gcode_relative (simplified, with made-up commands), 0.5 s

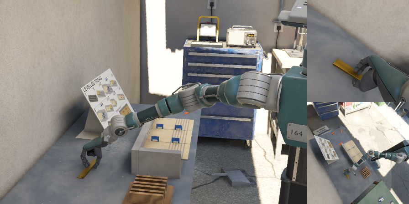R 65 -824 22, 4 -8 -100, 23 -97 9, 19, tips 15 29 124, 24 64 125, 6 63 126, -10 40 66, -21 39 59. Base. Camera 1243 113 809, -83 -45 -32, -48 88 1

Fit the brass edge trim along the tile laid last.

G91 G1 X0.0 Y0.1 Z-9.2 A0.1 B0.0 C0.2 S0.0
M100 (thumb) 2.2 16.0 -5.4
M100 (index) -1.4 -9.2 -2.9
M100 (middle) -0.6 -9.3 -3.7
M100 (ring) 0.1 0.6 -2.0
M100 (little) 0.6 0.6 -1.8
